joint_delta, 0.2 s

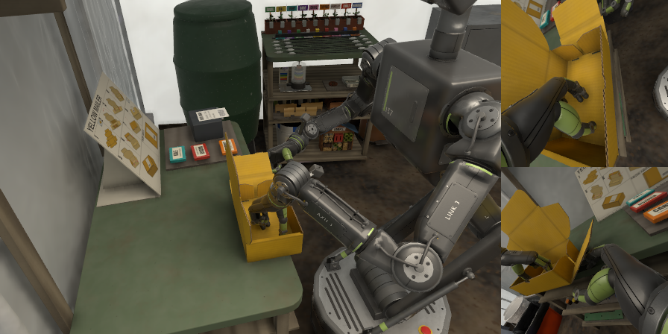R joints -21 38 -10 121 73 -16 33, 385 -137 811, 25 92 -30, 97 -25 4, 49, tips 15 14 124, 23 79 125, 6 79 125, -10 40 66, -21 38 59. L joints 44 27 -46 102 55 -85 -12, 459 80 803, -5 17 -98, -45 87 18, 50, tips 15 -15 124, 24 -79 125, 7 -79 125, -10 -40 66, -21 -39 60. Torso joints 359. Base. Camera 639 728 1504, -15 -79 -59, -98 22 -3

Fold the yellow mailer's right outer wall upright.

R502500500500498500498501t500500500i501501501m500500500r500500500l500500500 L499498492494493498499506t500500500i501489500m500500499r500500499l500500500 B500500500
